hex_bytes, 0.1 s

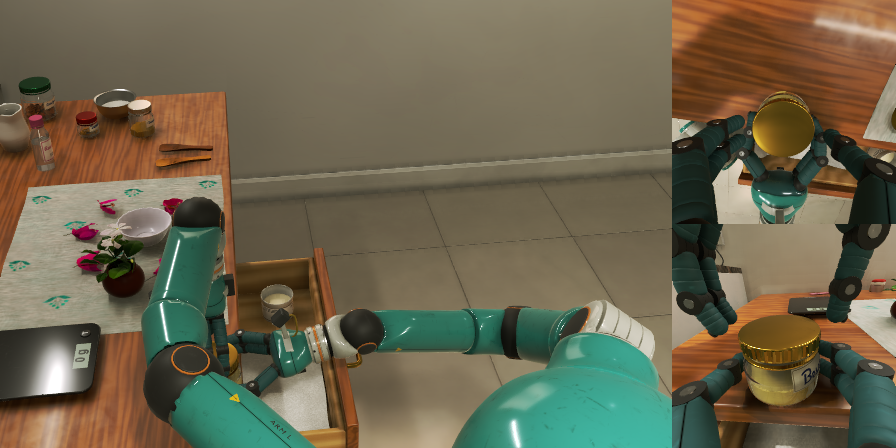R -190 971 1043, -96 18 -21, -21 0 98, 70, tips 0 -47 146, 12 39 146, -12 41 146. L -198 918 1040, 0 100 -1, -24 1 97, 86, tips 0 52 145, 12 -51 147, -12 -51 147. Camera 1118, 0 55 83, 100 1 0

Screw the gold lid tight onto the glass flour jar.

800800800800800800904800800800800800800800800800801801836800800800507800800800800800800800800800
